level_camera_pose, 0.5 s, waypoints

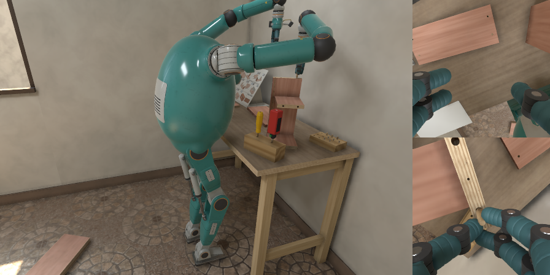R 457 209 1270, 3 99 11, 40 -11 91, 0, tips 0 -7 145, 12 8 146, -12 0 144. L 379 115 1482, 2 100 1, -17 1 -99, 57, tips 0 38 145, 12 -37 146, -12 -37 146. Base. Camera 1325, 0 41 91, 100 -1 0
R614552568503599511540489591000t500500500i500500500m500500500 L595529620502600501483501401057t500500500i500500500m500500500 B500500500

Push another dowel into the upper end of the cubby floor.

R615553568503599512540488591000t500512494i500484492m500495498 L595529620501600501483501401058i500499500
